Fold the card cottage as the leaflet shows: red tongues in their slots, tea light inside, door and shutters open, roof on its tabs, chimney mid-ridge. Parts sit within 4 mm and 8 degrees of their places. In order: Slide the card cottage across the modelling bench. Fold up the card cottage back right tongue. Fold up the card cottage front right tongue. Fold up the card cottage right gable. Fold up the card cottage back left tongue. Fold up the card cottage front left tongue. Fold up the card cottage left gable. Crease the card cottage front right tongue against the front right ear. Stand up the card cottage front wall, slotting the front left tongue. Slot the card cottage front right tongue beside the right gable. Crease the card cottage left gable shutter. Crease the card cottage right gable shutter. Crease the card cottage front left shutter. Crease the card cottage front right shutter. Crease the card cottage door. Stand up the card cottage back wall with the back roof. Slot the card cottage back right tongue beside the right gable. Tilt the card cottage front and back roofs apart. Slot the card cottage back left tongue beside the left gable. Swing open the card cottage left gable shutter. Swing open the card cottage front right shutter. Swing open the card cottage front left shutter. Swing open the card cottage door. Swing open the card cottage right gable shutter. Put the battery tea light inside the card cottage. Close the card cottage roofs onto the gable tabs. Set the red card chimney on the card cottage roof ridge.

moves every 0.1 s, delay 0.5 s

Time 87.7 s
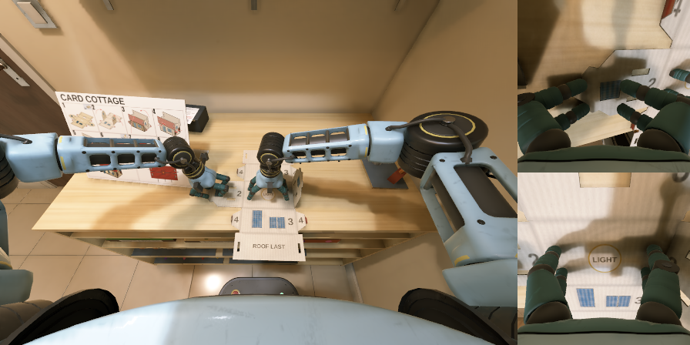C554 R505633325500600500600500498111t519435631i519567632m481566631r481434632e574552302 L459635326526596500596474499037t519526610i519473611m481473611r481526610e391546285 E500554

L510477500m500501499
L512478500
Rr500506502 L512480500e506488504
L511483500e506489504
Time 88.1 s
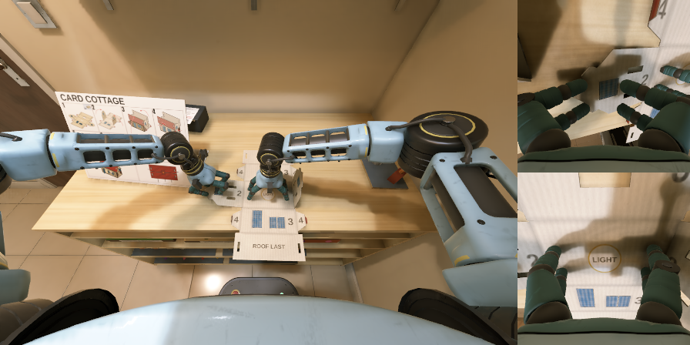C554 R505633325500600500600500498111t519434631i519566631m481566631r481434631e574552302 L460630326526596500596474499036t519526610i519474611m481474611r481526610e390544284 E500554

L508488500e503493502
L497496500
Ri500492503 L486505501500500499500
Rt500503501 L479522501500500498500
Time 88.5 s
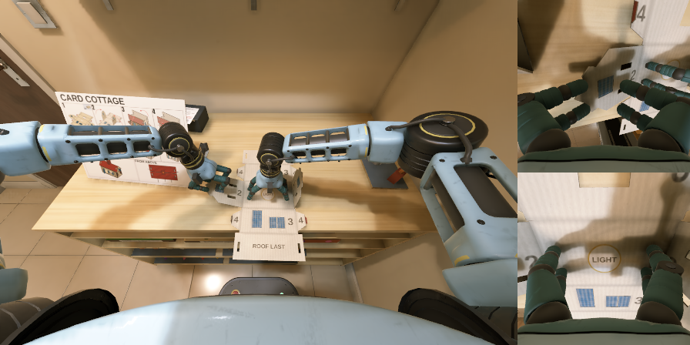C554 R505634325500600500600500498111t519434631i519566631m481566631r481434631e574552302 L462622326526596500596474499036t519526610i519474610m481474610r481526610e391542284 E500554

L479536501500500496500i500500501m500499501
L482542500i500499501
L486538500500500497500
L492525500
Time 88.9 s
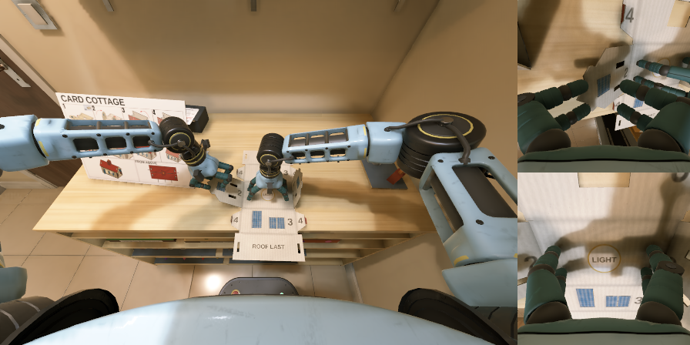C554 R505634325500600500600500498111t519434631i519566631m481566631r481434631e573553302 L462621326526596500596474499035t519526610i519475609m481475610r481526610e390541284 E500554

L496513500
hold
hold
hold
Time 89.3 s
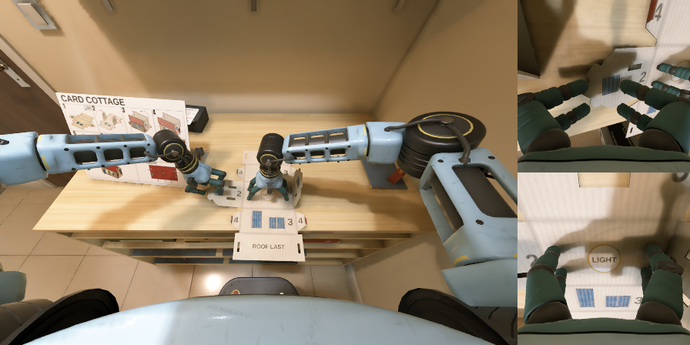C554 R505634325500600500600500498111t519434631i519566631m481566631r481434631e573553302 L456632326530595499595470499035t519526610i519475610m481474610r481526610e387547282 E500554

R502502498t500508501i500489502m500489502r500509501
R503492496501500500500t500513500i500486500m500487500r500513500
R506488486507500499500i500487500m500488500
R509486474515500499500t500512500i500489500m500489500r500512500
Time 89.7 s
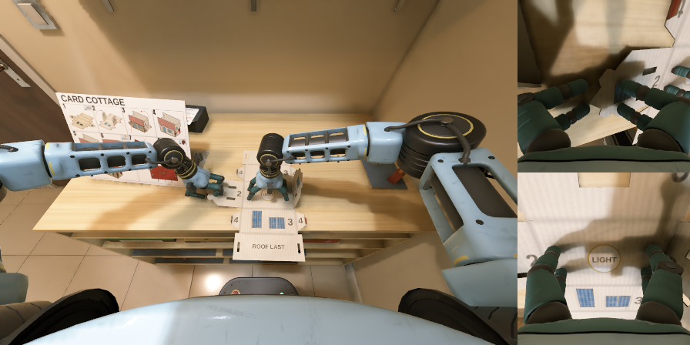C554 R505634325500600500600500498111t519434631i519566631m481566631r481434631e573553302 L455635326531595500595469499036t519526610i519474610m481474611r481526610e387548281 E500554

R512488464520500499500t500511500i500489500m500490500r500511500
R513492460523500500500t500512495i500489495m500490498r500511497
R514495459523500500500t500510492i500489492m500490494r500511492
R513497461522500500500t500505494i500495495r500505497
R511499465520500500500t500501498i500498498m500496496r500503497
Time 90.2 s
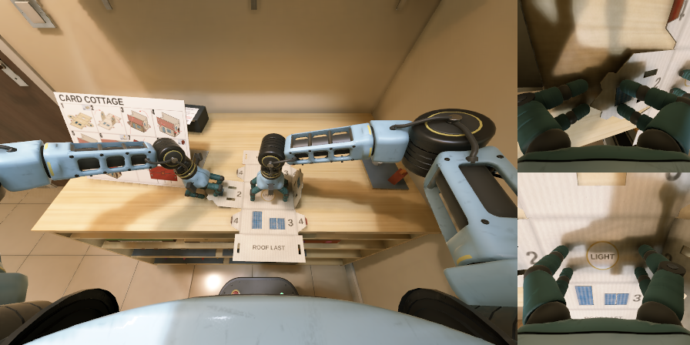C554 R506632321501600504600499498092t519446631i519554631m481555632r481445631e575551300 L455635325531595499595469499036t519526610i519474610m481474611r481526610e387548280 E500554

R509502471516500500500t500509499i500486498m500484498r500515498
R506506480511500500500t500500499i500499498m500498497r500502497
R504510489506500500500t500505499i500492499m500492499r500508499
R502513495t500496499i500506498m500506497r500494498
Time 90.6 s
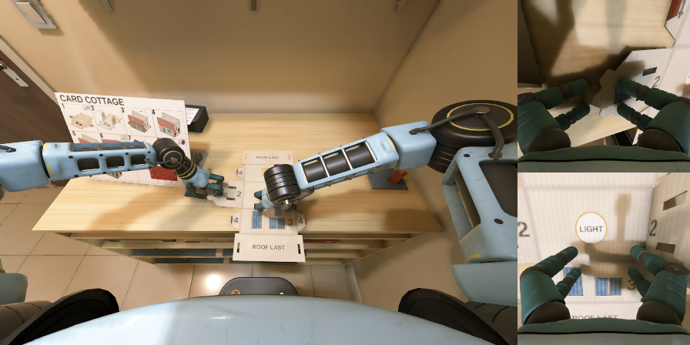C554 R510629310501596529600499498066t519459626i519542627m481543629r481458627e579546299 L455635325531595500595469499036t519526610i519474610m481474611r481526610e387548280 E500554

R501513498i500504499m500505499
R501509499i500505499
R501506498
Rm500503500r500496500
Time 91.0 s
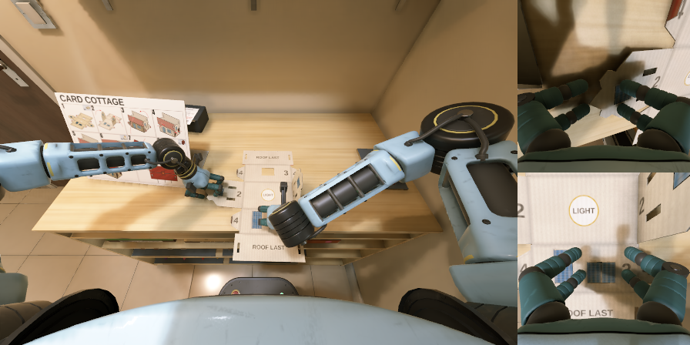C554 R513630302501589546600500498056t519463624i519536625m481535625r481464625e577549300 L455635325531595500595469499036t519526610i519474610m481474611r481526610e387548280 E500554

Rm500504500r500495501
Rr500494501
Rm500504501
Rm500505501r500493502 L504499500500500497500
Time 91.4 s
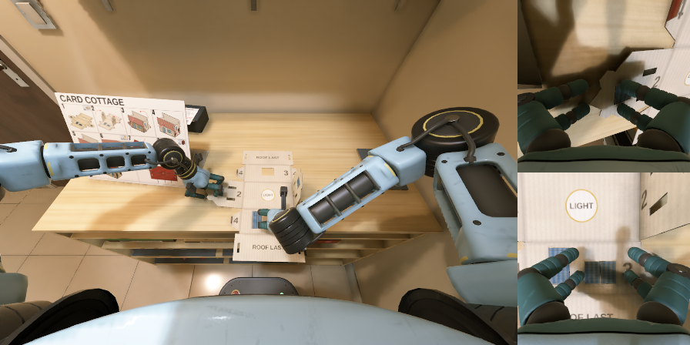C554 R513633301501589547600500498063t519460623i519540624m481538623r481463623e577550300 L455636325531595500595469499036t519526610i519474610m481474611r481526610e387548280 E500554

Rr500492502 L510499500500501492500
Rm500506502 L516498500500501489500
Rr500491502 L521496499500501490500
Rm500507502r500490502 L523488499500501493500
Re498504500 L522475499e505490505
Rr500490502 L521463499
Rm500507501r500489502 L523457499
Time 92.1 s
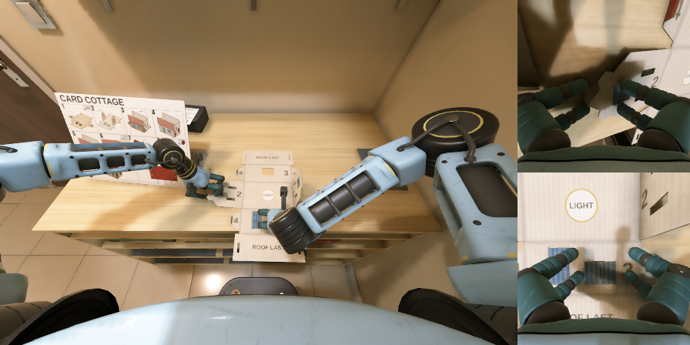C554 R513633301501589546600500498063t519460623i519540624m481538623r481463623e577550300 L456635325534594499594466499036t519526610i519474610m481474611r481526610e387549280 E500554

Rm500507501 L528458499
Rm500508501 L534461499
Rr500489501 L540468499
L545476498
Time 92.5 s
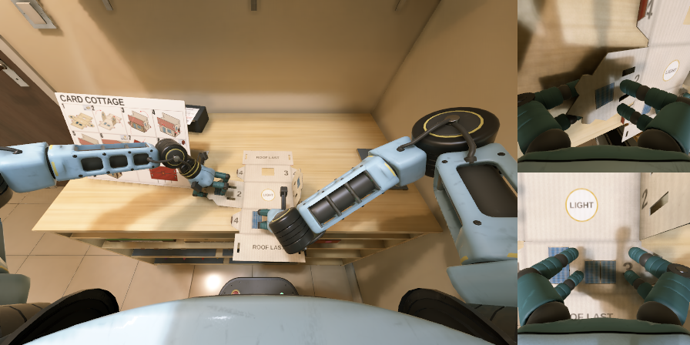C554 R513633301501589546600500498063t519460623i519540624m481538623r481462623e577550300 L463632325542591499591458498036t519526610i519474610m481474611r481526610e387550281 E500554

Rr500489501 L549485498500500499500e531489523
Rm500508501r500489501e495501501 L551495498500500498500
L551504498500500495500
Rr500489501 L549513498500500492500
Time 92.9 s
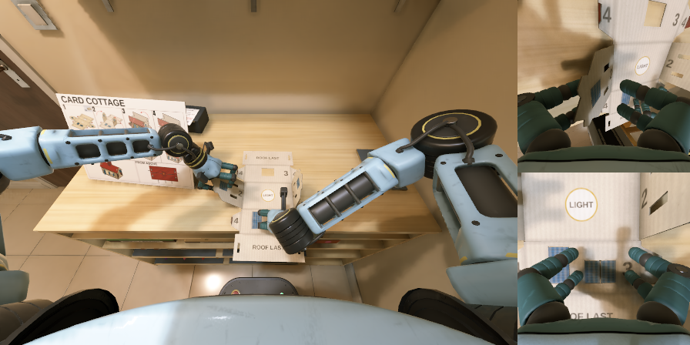C554 R513633301501589546600500498063t519460623i519540624m481539623r481461623e577551300 L473618325542591499591458498036t519526610i519474610m481474611r481526610e391543285 E500554

L546520498500500489500
L543526498500499486500
Rm500509501 L537528498500499486500
L529528498500499488500
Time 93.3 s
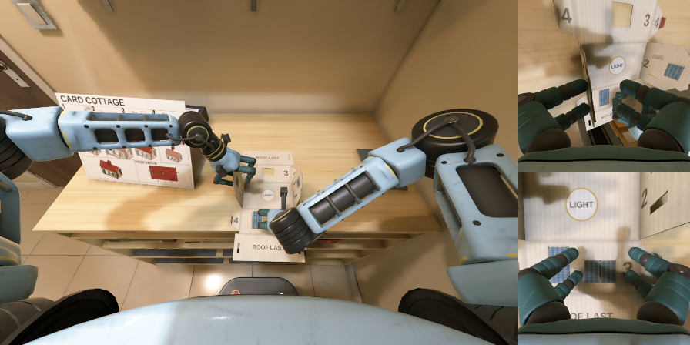C554 R513633301501589546600500498063t519460623i519540624m481539623r481461623e576550301 L488613325543590499590457498036t519526610i519474610m481474611r481526610e402540292 E500554

Rr500490502 L520525499500500491500
L513521499
L509518499501500497500
Rm500507501 L506515499
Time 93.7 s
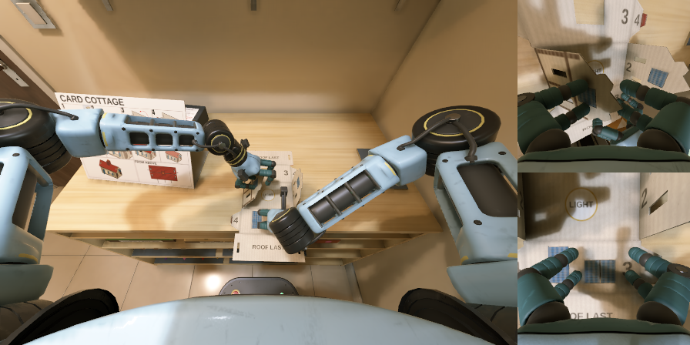C554 R513633301501589546600500498063t519460623i519540624m481539623r481460623e576550301 L502618324551586498586449498036t519526610i519474610m481474611r481526610e408545296 E500554

Rr500491501 L504512499m500501499
Rm500506501
hold
Rm500505501 L500501500
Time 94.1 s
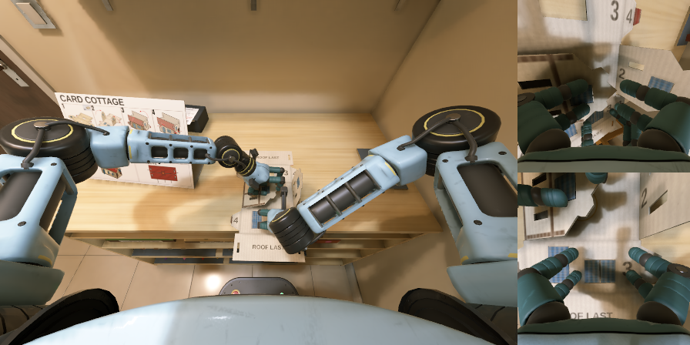C554 R513633301501589546600500498063t519460623i519540624m481541624r481459624e576550301 L511627324561579498579439498036t519526610i519474610m481474611r481526610e412554298 E500554

hold
Rr500492501 Lm500499501
Rm500504501
hold
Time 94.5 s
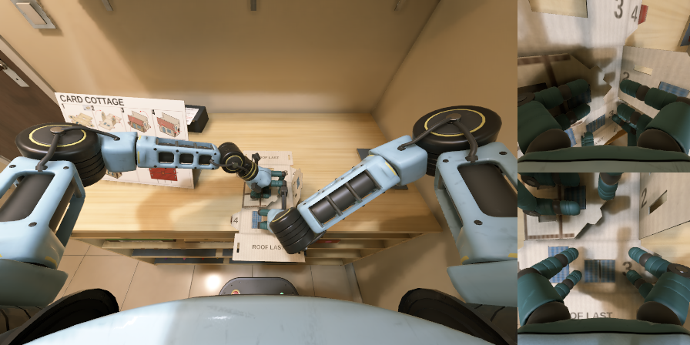C554 R513632301501589546600500498063t519460623i519540624m481542624r481459624e576550301 L512630324561579498579439498036t519526610i519474610m481474610r481526610e413556299 E500554

L500499499
Rm500503501
hold
Rr500493501
hold
Rm500502501
hold
L499498499
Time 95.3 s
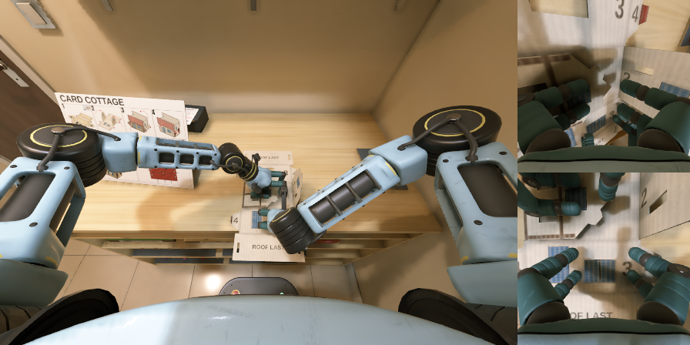C554 R513632301501589546600500498063t519460623i519540624m481541624r481459624e576550301 L512630324561579499579439498036t519526610i519474610m481474610r481526610e413556299 E500554

Rr500494500 L496488499
Rm500501501 L493476499500500502500
L488463500500500506500
Rr500495501 L482454500500500510500
R500505500 L475452500500500512500e490461494
L469453500500500513500
Rm500500501 L464455500500500512500
R500503500r500496501 L460457500500500510500
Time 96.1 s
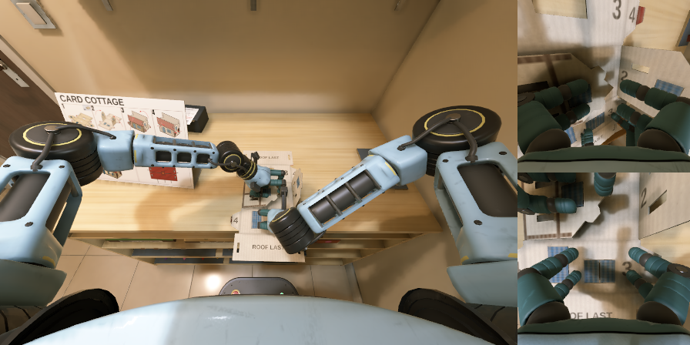C554 R513633301501589546600500498063t519460623i519540624m481541624r481459624e576550301 L511627324561579499579439498036t519526610i519474610m481474610r481526610e412554298 E500554

R500494500 L454460498
R499485501499500500500 L447465495499501502500
R494483504493500500500r500498501 L439477489499501497500
R490486506485500500500m500499499r500503500 L434488483499501493500
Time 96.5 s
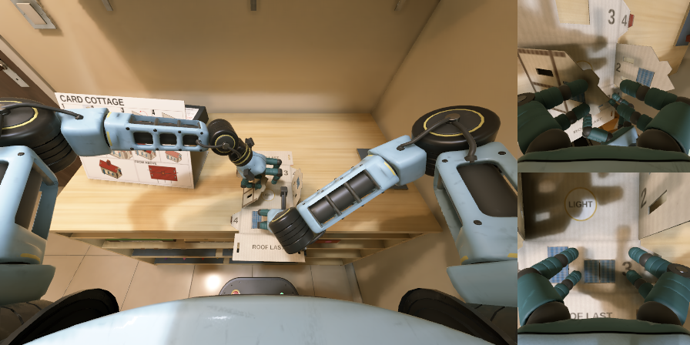C554 R513633301501589546600500498063t519460623i519540624m481541624r481459623e576550301 L502611324550586500586450498036t519526610i519474610m481474611r481526610e406540295 E500554

R487493508480500500500r500504499 L433498479499501491500e446518442
R485497509477500501500r500504499 L436503479499500491500
R485499510477500501500 L446504482499500492500
R486500510477501502500 L458503486499500493500
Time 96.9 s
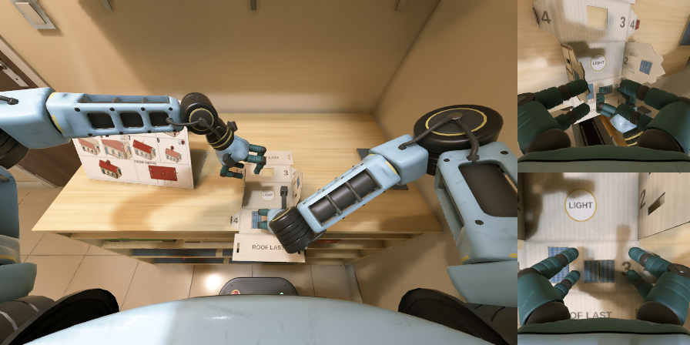C554 R513630301501589545600500498063t519460623i519540624m481541624r481456624e577548300 L487598323545589500589455498036t519526610i519474610m481474611r481526610e394536285 E500554

R488500509480501502500 L474502490
R490500507483501502500
R494500504489500501500
R497500501
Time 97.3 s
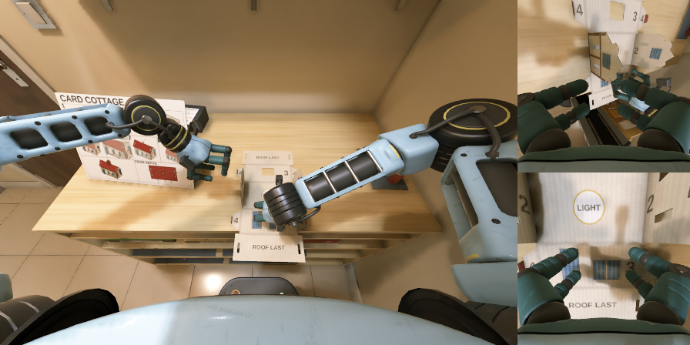C554 R510628303502596528600499498063t519460623i519540624m481540624r481459624e579546300 L468597319553585499585447498036t519526610i519474610m481474611r481526610e381541271 E500554

hold
hold
hold
hold
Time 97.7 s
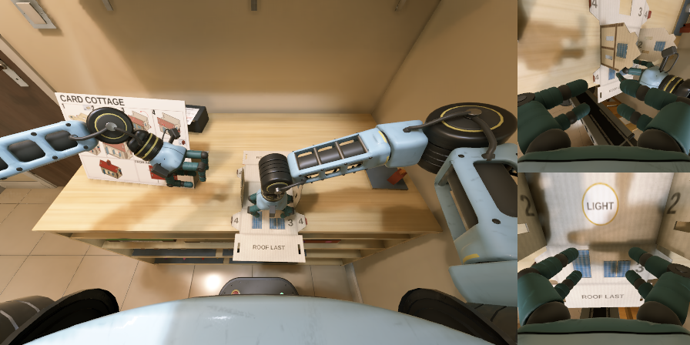C554 R505629306500600502600500497063t519460623i519540624m481540623r481460623e577549300 L458598315558581499581442499036t519526610i519474610m481474611r481526610e374545259 E500554

hold
hold
R502500500
L502500499
hold
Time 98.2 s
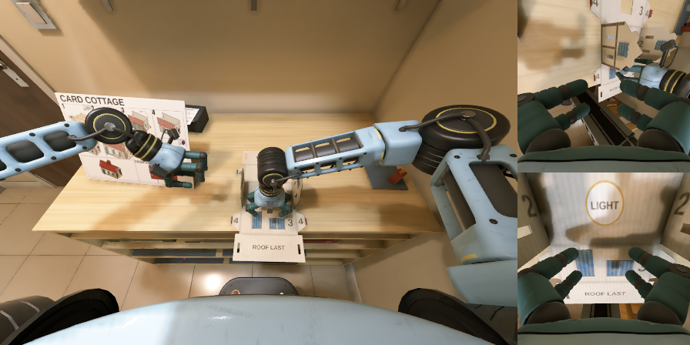C554 R505629306500600499600500498063t519460623i519540624m481540623r481460623e577549300 L457598315558582499582442499036t519526610i519474610m481474611r481526610e374545259 E500554

hold
R501500499
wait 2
Lt500495507i500505503m500505503r500495503
hold
Lt500503507i500505503m500505503r500495503
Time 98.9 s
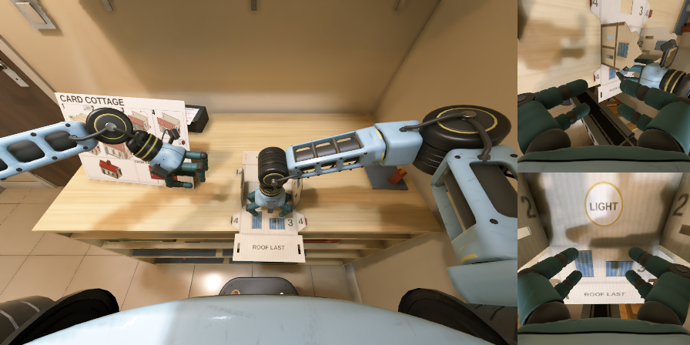C554 R505629306500600500600500498063t519460623i519540624m481540623r481460623e577549300 L458598315558582499582442499036t519526610i519474610m481474611r481526610e374545260 E500554

Lt500516506i500505503m500505503r500501504
Lt500518505i500505503m500503503r500509504
Lt500516505i500505503m500501504r500510504
Lt500512504i500505503m500498504r500510504
Lt500511503i500505503m500497504r500507503
Lt500511502i500506502m500496503r500506502
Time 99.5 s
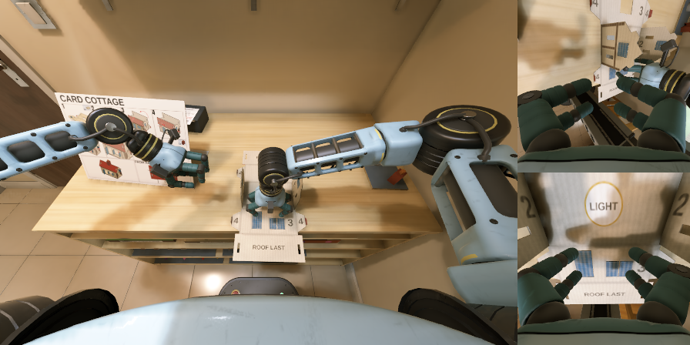C554 R505629306500600500600500498063t519460623i519540624m481540623r481460623e577549300 L458598315558582499582442499033t519528619i519479613m481479614r481522614e374545260 E500554

Lt500511501i500506502m500496503r500506502
Lt500511501i500506502m500496503r500506502
Lt500511501i500506502m500496504r500505503
Lt500510500i500504502m500496503r500504502
